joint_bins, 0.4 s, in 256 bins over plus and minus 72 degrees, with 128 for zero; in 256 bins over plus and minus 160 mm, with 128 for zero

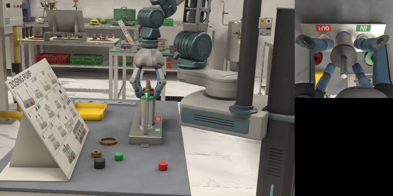R joints 16 -87 -13 144 0 50 -3, 291 159 150, 0 0 -100, 28 96 1, 64, tips 0 -41 157, 42 0 157, 0 42 157, -42 0 157. Torso joints 593. Base. Camera -407 1343 463, 49 -84 -24, -86 -51 3

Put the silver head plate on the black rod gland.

129 127 122 123 128 139 128 105 128 128 128 128 128 128 128 129 128 128 128 128 128 128 128 128
